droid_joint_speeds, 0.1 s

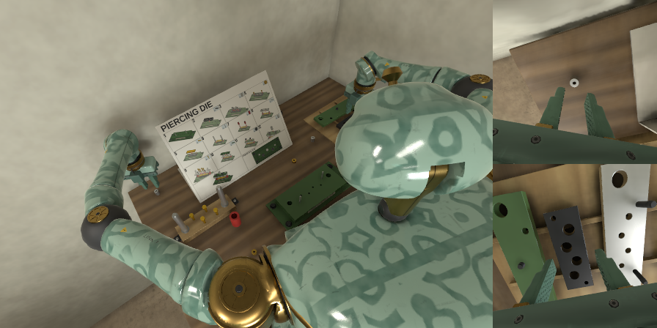R joints 95 47 -94 71 -121 98 -112, 589 -360 53, 0 0 -100, -96 -28 0, 58. L joints 99 50 -100 60 124 -97 24, 591 445 63, -1 0 -100, -25 -97 0, 30. Torso joints 273. Base. Camera -12 215 779, 60 -12 -79, -33 -94 -12

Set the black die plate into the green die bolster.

[0.00, 0.00, 0.00, 0.02, 0.00, 0.00, 0.01, 0.48, 0.00, 0.01, -0.08, 0.02, 0.00, 0.09, -0.04, 0.73, 0.001, 0.000, 0.000, 0.00]
